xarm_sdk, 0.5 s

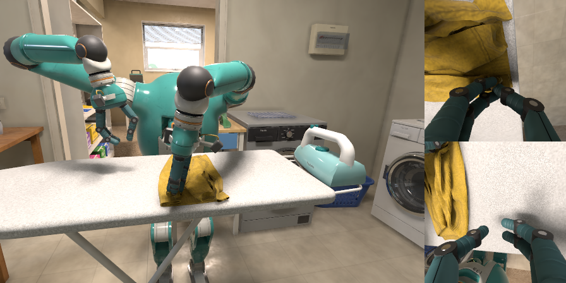R 428 -196 986, 1 23 -97, -6 -97 -23, 20, tips 0 -19 145, 12 18 146, -12 18 146. L 615 -62 914, -9 -18 -98, 97 -25 -4, 0, tips 0 6 145, 12 -6 147, -12 2 146. Camera 1114 -94 1165, -94 22 -28, 22 98 2
right.set_servo_cartesian([428.2, -195.8, 985.9, -166.5, 0.4, -3.3])
right.set_gripper_position(136)
right.move_thumb(0.0, -19.2, 145.1)
right.move_index(11.5, 17.8, 146.4)
right.move_middle(-11.5, 18.4, 146.3)
left.set_servo_cartesian([615.0, -62.5, 914.3, -177.4, 11.3, 76.2])
left.set_gripper_position(0)
left.move_thumb(0.0, 5.5, 145.1)
left.move_index(11.5, -5.6, 147.3)
left.move_middle(-11.5, 1.8, 145.7)

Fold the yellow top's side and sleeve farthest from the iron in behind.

right.set_servo_cartesian([428.4, -196.0, 985.8, -166.5, 0.4, -3.3])
right.set_gripper_position(137)
right.move_thumb(0.0, -20.0, 145.0)
right.move_index(11.5, 17.7, 146.4)
right.move_middle(-11.5, 19.2, 146.7)
left.set_servo_cartesian([625.0, -62.9, 918.5, -181.7, 10.5, 76.1])
left.set_gripper_position(109)
left.move_thumb(0.0, 16.5, 145.2)
left.move_index(11.5, -16.0, 146.6)
left.move_middle(-11.5, -15.8, 145.9)
